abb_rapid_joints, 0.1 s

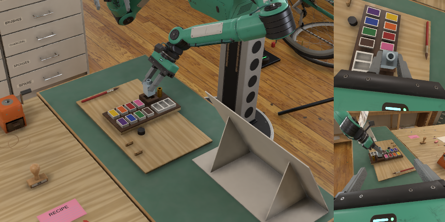R joints 28 28 -7 129 -103 75 -26, 528 -125 1075, 42 85 -31, 91 -37 19, 110. L joints 105 47 -123 121 -138 53 93, 610 190 902, 64 -13 -76, -8 -99 10, 32. Torso joints 590. Camera 1593 1439 1975, -52 -61 -60, -76 65 0
T_ROB_R: MoveAbsJ [28.2,28.3,-7.0,128.6,-103.0,74.8,-26.1], vmax, fine, tool0;
T_ROB_R: g_MoveTo 110.0;
T_ROB_L: MoveAbsJ [104.9,47.0,-123.0,121.2,-138.0,53.1,93.1], vmax, fine, tool0;
T_ROB_L: g_MoveTo 31.8;
Set_torso [590.4];

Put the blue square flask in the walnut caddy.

T_ROB_L: MoveAbsJ [104.3,46.9,-122.9,120.9,-138.6,53.0,93.3], vmax, fine, tool0;
T_ROB_L: g_MoveTo 22.2;
